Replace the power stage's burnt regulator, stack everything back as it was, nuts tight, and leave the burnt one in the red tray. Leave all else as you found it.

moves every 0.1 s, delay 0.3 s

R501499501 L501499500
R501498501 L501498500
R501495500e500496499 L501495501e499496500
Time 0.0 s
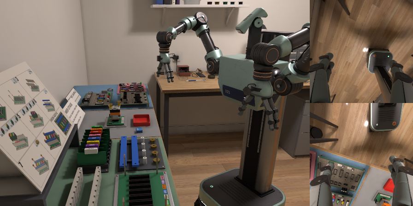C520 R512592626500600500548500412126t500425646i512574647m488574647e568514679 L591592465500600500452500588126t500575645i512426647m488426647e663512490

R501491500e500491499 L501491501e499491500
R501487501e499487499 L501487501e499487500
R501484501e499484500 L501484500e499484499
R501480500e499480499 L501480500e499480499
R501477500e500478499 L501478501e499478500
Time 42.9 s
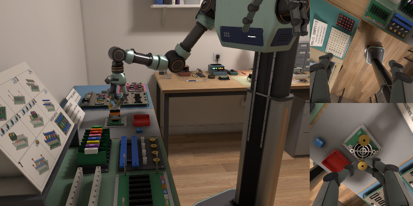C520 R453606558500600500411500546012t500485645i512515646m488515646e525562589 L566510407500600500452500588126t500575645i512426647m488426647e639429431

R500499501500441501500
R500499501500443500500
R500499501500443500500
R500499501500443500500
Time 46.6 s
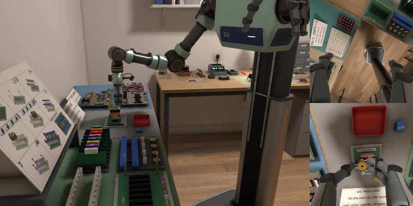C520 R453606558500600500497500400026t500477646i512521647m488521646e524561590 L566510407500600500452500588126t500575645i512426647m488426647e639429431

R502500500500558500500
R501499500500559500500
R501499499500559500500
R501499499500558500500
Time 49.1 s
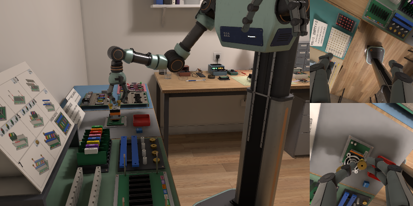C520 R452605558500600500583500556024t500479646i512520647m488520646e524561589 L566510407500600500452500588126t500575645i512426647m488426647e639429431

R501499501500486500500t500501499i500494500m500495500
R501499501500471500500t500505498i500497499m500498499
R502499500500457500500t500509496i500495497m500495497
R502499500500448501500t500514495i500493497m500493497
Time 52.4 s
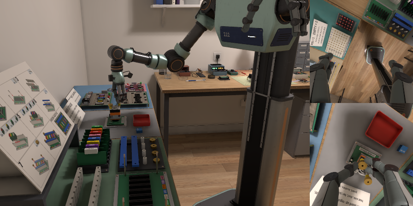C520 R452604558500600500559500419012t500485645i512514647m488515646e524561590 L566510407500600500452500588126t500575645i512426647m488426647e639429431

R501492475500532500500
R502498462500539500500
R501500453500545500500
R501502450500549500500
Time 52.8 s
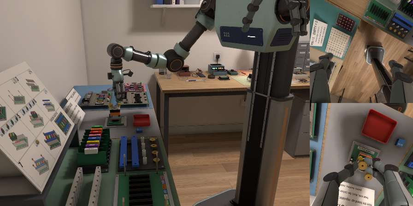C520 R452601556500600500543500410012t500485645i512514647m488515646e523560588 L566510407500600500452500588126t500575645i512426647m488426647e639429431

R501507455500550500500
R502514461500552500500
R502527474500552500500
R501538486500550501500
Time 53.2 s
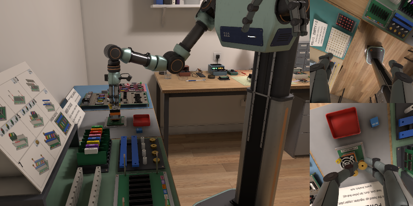C520 R451601538501600500483500401012t500485645i512514647m488515646e522560571 L566510407500600500452500588126t500575645i512426647m488426647e639429431

R501544496500538501500
R501544500499526500500
R501534502499513500500
R500523502
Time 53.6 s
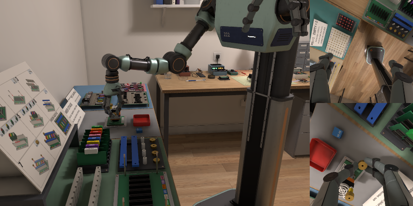C520 R451612526501600500422501438012t500485645i512514647m488515646e522558561 L566510406500600500452500588126t500575645i512426647m488426647e639429431

R500514501
R501507500
R501503500
hold
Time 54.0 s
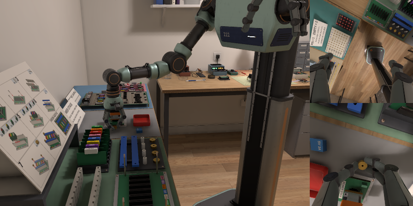C520 R451627526501600500409501459012t500485645i512514647m488515646e522558560 L566510407500600500452500588126t500575645i512426647m488426647e639429431

R501499501
hold
hold
R501501501
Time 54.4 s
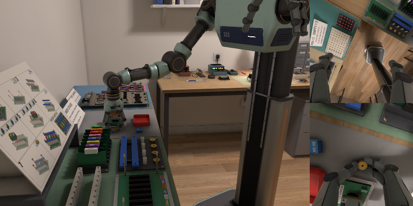C520 R451630525500600500409500459012t500485645i512514647m488515646e522557559 L566510407500600500452500588126t500575645i512426647m488426647e639429431

R501502501
R501499501
hold
hold
hold
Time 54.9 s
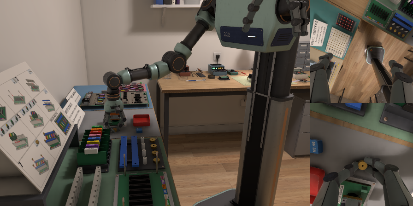C520 R451630525500600500409500459012t500486645i512515647m488515646e522557559 L567510407500600500452500588126t500575645i512426647m488426647e639429431

hold
hold
Rt500507497i500494497m500493497
R500498501t500502499i500498499m500498499
R500497501t500499500i500501500m500501500
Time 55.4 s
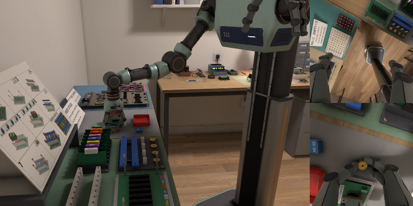C520 R451630525500600500409500459012t500486645i512515647m488515646e522557559 L566510407500600500452500588126t500575645i512426647m488426647e639429431

R501497501500501500500t500498500i500502500m500502500
R501494501500506500500t500497500i500503500m500503500
R501490501500514500500t500496500i500504500m500504500
R500482501500527500500t500489500i500511500m500511500
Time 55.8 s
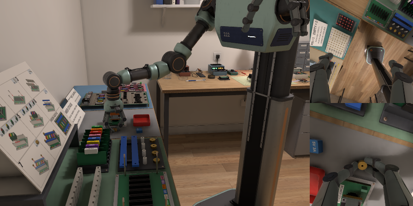C520 R451629525500600500409500458014t500484646i512515646m488516646e522557559 L566510407500600500452500588126t500575645i512426647m488426647e639429431

R501476501500539500500i500509500m500509500
R501472501500546500500i500507500
R501471501500549500500
R500469501500551500500
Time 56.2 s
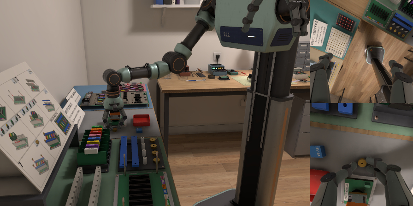C520 R451626525501600500402501479024t500479646i512520647m488521646e522558560 L566510407500600500452500588126t500575645i512426647m488426647e639429431

R500469502500551500500
R499471504500551500500
R498475506500551499500
R496480510500552499500
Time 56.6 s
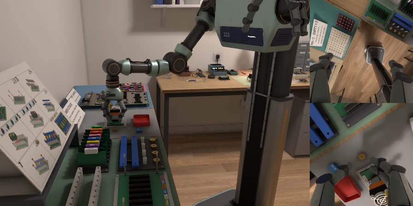C520 R451614525500600500411500545038t500472646i512527647m488527646e523558561 L566510407500600500452500588126t500575645i512426647m488426647e639429431

R495484514500551500500
R493489518500550500500
R492493522500550500500
R490496526500552500500
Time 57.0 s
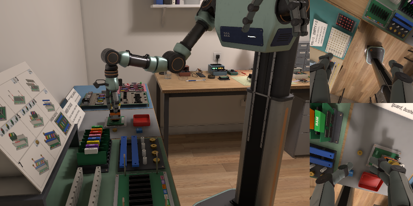C520 R450603528500600500465500594038t500472646i512527647m488527646e521557562 L566510407500600500452500588126t500575645i512426647m488426647e639429431

R490499528500551500500
R490500527500547500500
R491500523500542500500
R493501517500531500500
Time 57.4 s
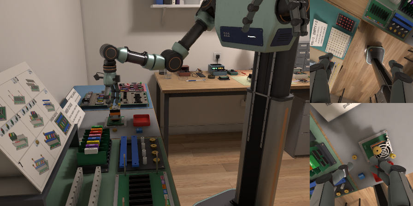C520 R447600536500600500536500593038t500472646i512527647m488527646e519557568 L566510407500600500452500588126t500575645i512426647m488426647e639429431

R497503510500518500500
R499502504500507500500
hold
R501499500
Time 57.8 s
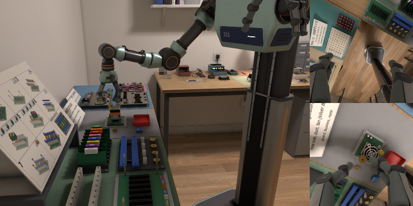C520 R443601546500600500582500557038t500472646i512527647m488527646e516556575 L566510407500600500452500588126t500575645i512426647m488426647e639429431

hold
Rt500505500i500496500m500496500
R501501501i500495500m500495500
R501504501t500506500i500495500
R501508500t500506500i500495500m500495500
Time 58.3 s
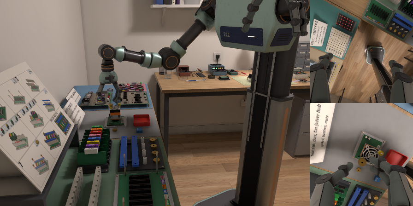C520 R443602547500600500585500552038t500472646i512527647m488527646e516556576 L566510407500600500452500588126t500575645i512426647m488426647e639429431

R501511500t500506500i500495500m500495500
R501510501t500505500i500495500
R501506501t500505500i500495500m500495500
R501502501t500505500i500495500m500495500
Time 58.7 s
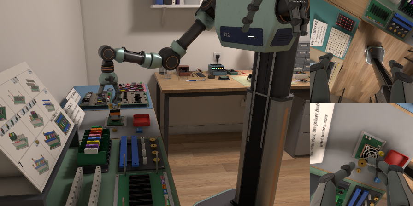C520 R443604547500600500585500552027t500478646i512522647m488522646e517556576 L566510407500600500452500588126t500575645i512426647m488426647e639429431

Rt500505500i500495500m500495500
R501500501t500500499i500499500m500495500
Rt500511495i500492497m500493497
Rt500521489i500485493m500486493
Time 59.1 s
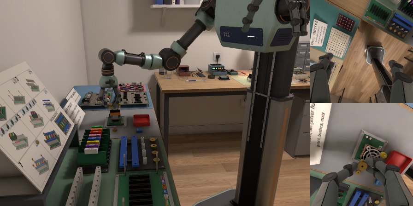C520 R443607547500600500585500552016t500484646i512517647m488517647e517556575 L566510407500600500452500588126t500575645i512426647m488426647e639429431

Rt500529484i500479490m500480490
Rt500528485
hold
Rt500526486
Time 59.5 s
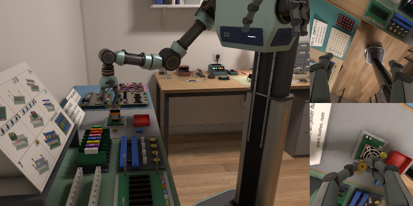C520 R443607547500600500585500552012t500485645i512514646m488514646e517556575 L566510407500600500452500588126t500575645i512426647m488426647e639429431

hold
R501499501500500500500
R501498501500496500500
R502498501500490500500
R502498501500484500500
R502499501500478500500
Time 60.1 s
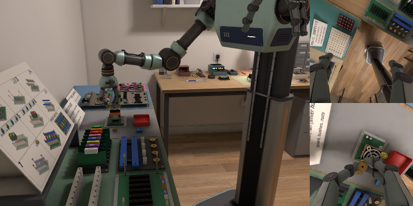C520 R443607546500600500585500553011t500486645i512514646m488514646e517556575 L566510407500600500452500588126t500575645i512426647m488426647e639429431

R502498501500470500500
R502498501500463500500
R502498501500453500500
R502498501499445500500
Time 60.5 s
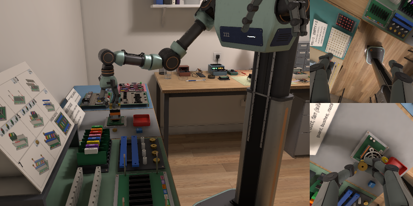C520 R443607546500600500569500573010t500486645i512514646m488513645e517556575 L566510407500600500452500588126t500575645i512426647m488426647e639429431

R502498501499440500500
R502498502500441501500
R502498502500440501500
R501498502500440500500
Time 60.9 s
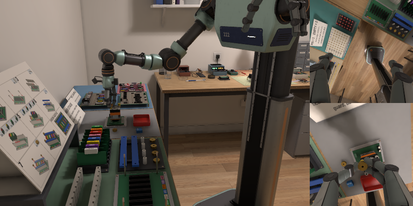C520 R443607546501600500505500600010t500486645i512514646m488514646e517556575 L566510407500600500452500588126t500575645i512426647m488426647e639429431

R501498502500439500500
R501498502500440500500
R500498502499441500500
R500498502499440500500
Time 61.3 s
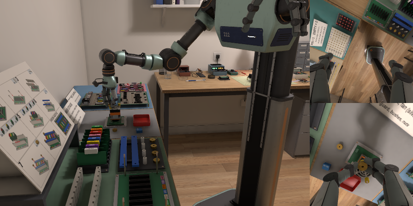C520 R444607546501600500428500569010t500486645i512514646m488514646e518557575 L566510407500600500452500588126t500575645i512426647m488426647e639429431

R500498502500441501500
R500498502500440501500
R500498501500440500500
R499498501500440500500
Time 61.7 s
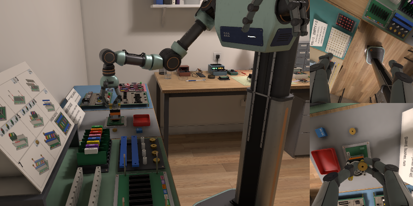C520 R444607547501600500400501491010t500486645i512514646m488514646e518557576 L566510407500600500452500588126t500575645i512426647m488426647e639429431

R499498501500440500500
R499498501500440500500
R499498500500441500500
R500498500500440500500
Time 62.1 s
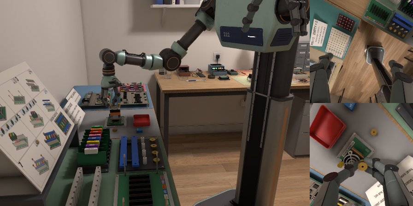C520 R444607547500600500442500419010t500486645i512514646m488514646e518557576 L566510407500600500452500588126t500575645i512426647m488426647e639429431

R500498500499441500500
R500498500499441500500
R500498499500441501500
R501498499500441501500
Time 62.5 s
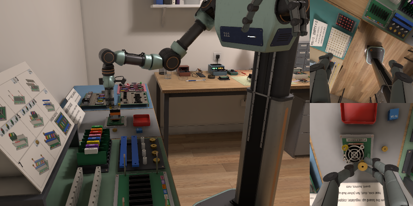C520 R443607548500600500524500403010t500486645i512514646m488514646e517557576 L566510407500600500452500588126t500575645i512426647m488426647e639429431

R501499499500440500500
R501499499500441500500
R502498500500449500500
R502498500500457500500
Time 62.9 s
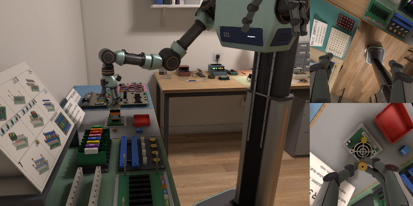C520 R443607547500600500589500455010t500486645i512514646m488514646e517556576 L566510407500600500452500588126t500575645i512426647m488426647e639429431

R502499500500475500500
hold
hold
hold
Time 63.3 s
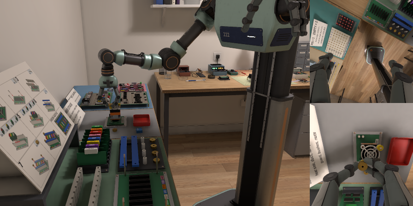C520 R443607547501600500598499520010t500486645i512514646m488514646e517556575 L566510407500600500452500588126t500575645i512426647m488426647e639429431

Rt500520491i500485494m500485494
R502498501500501500500t500507497i500495498m500495498
R501498501500502500500t500499500i500501500m500501500
R501499501500505500500t500498500i500502500m500502500
R501499501500517500500t500497500i500503500m500503500
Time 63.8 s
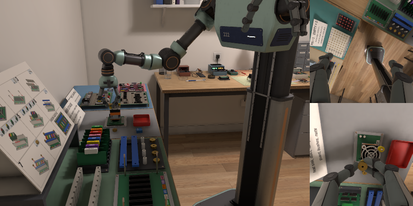C520 R443607547500600500597500523011t500486645i512514646m488514646e517556575 L566510407500600500452500588126t500575645i512426647m488426647e639429431

R501499501500532500500t500497500i500504500m500504500
R501499502500545500500
R501499502500555500500t500498500m500502500
R501499502500558500500t500498500m500501500
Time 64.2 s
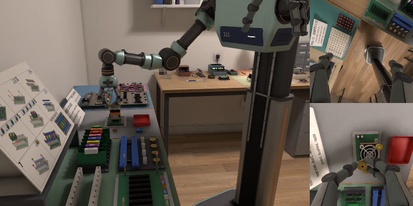C520 R443607547501600500600499506017t500482645i512517646m488517646e517556575 L566510407500600500452500588126t500575645i512426647m488426647e639429431

R501499501500559500500t500498500i500501500m500501500
R502499501500560500500t500498500i500501500
R502499501500560500500m500501500
R502499501500558500500i500501500
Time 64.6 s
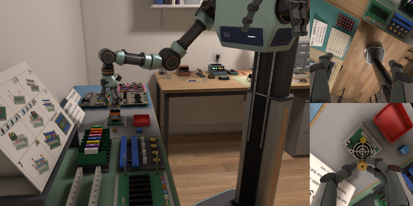C520 R443607547500600500576500435022t500480645i512519646m488519646e517556576 L566510407500600500452500588126t500575645i512426647m488426647e639429431

R502498501500560500500
R502499501500560500500
R502499500500559500500
R502499500500560500500
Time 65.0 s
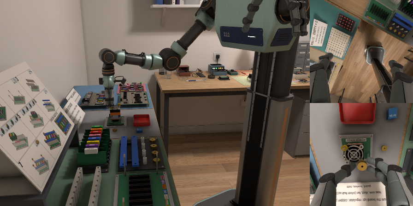C520 R443607547500600500500500400025t500478645i512520646m488520646e517557576 L566510407500600500452500588126t500575645i512426647m488426647e639429431

R501498500500559500500
R501499500500559500500
R501499500500560500500
R501499500500558500500
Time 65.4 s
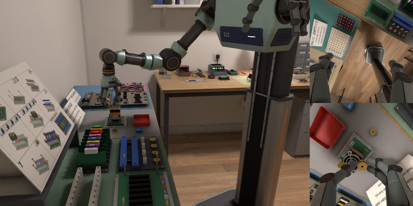C520 R444607547500600500425500434025t500478645i512521646m488520646e518557576 L566510407500600500452500588126t500575645i512426647m488426647e639429431

R501499500500560500500
R501499499500559500500
R501499499500560500500
R500498500500560500500
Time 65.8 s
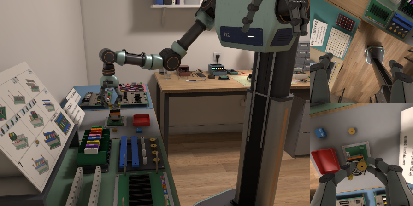C520 R444607547501600500401500513025t500478645i512521646m488520646e518557576 L566510407500600500452500588126t500575645i512426647m488426647e639429431

R500499501500560500500
R500499501500559500500
R500499501500560500500
R499499500500560500500
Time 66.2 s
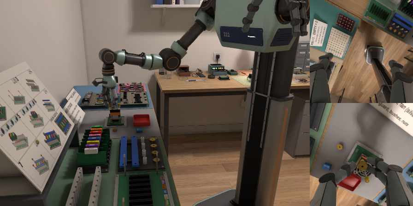C520 R444606546501600500445500584025t500478645i512521646m488520646e517557575 L566510407500600500452500588126t500575645i512426647m488426647e639429431

R500499501500559500500
R500499501500559500500
R500499501500553500500
R500499501500543500500
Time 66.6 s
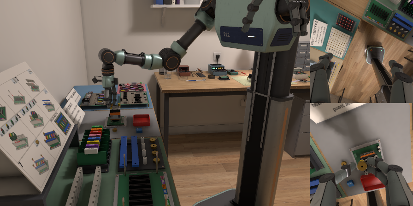C520 R443606546501600500527500596025t500478645i512521646m488520646e517556575 L566510407500600500452500588126t500575645i512426647m488426647e639429431

R501499501500528500500
R501499501500511500500
hold
hold
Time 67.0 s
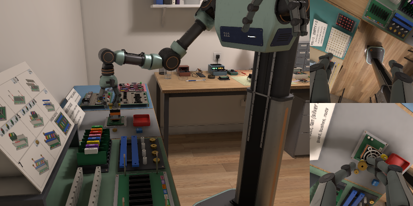C520 R443606547500600500583500556025t500478645i512521646m488520646e517556575 L566510407500600500452500588126t500575645i512426647m488426647e639429431

Rt500505500i500496500m500496500
R501499501500499500500
R501499501500498500500
R501499500500495500500t500505500i500496500m500496500
R501499500500483500500t500499500i500496500m500496500
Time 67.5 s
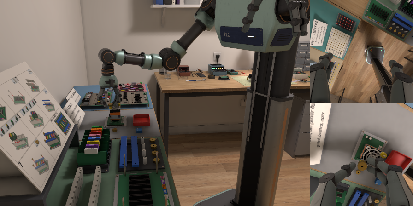C520 R443606547500600500585500552024t500479645i512520646m488520646e517556576 L566510407500600500452500588126t500575645i512426647m488426647e639429431

R501499500500469500500t500499500i500496500
R502499500500456501500t500503499i500499500m500499500
R501498500500447501500t500508498i500497499m500497499
R501499501500444500500t500510497i500495498m500496498
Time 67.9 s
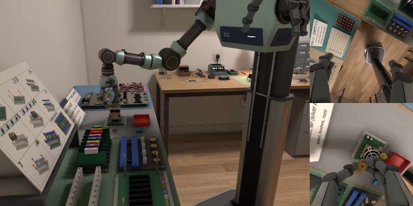C520 R443606547501600500579500562015t500483646i512516646m488516646e517556575 L566510407500600500452500588126t500575645i512426647m488426647e639429431

R501499501500443500500i500493497m500495498
R501499501500443500500t500507497
R501499502500443501500t500508497m500494498
R501498502499443500500t500509496i500493497
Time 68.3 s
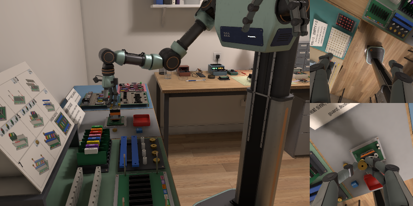C520 R444606546500600500519500598014t500485645i512516647m488515646e517556575 L566510407500600500452500588126t500575645i512426647m488426647e639429431

R501498502500442500500t500510496m500493497
R501499501500441500500
R501499501500442501500m500494498
R500498501499443500500
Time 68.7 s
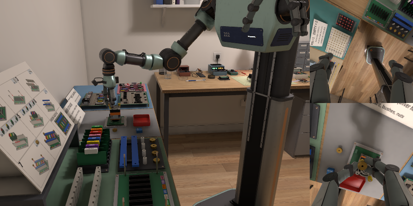C520 R444606547500600500442500581013t500485645i512515646m488514646e518557576 L566510407500600500452500588126t500575645i512426647m488426647e639429431

R500498501500443500500
R500498501500442500500t500506498i500495499m500497499
R500499501500441500500t500508497i500494498m500496498
R500499501500442500500t500509497i500493498m500495498
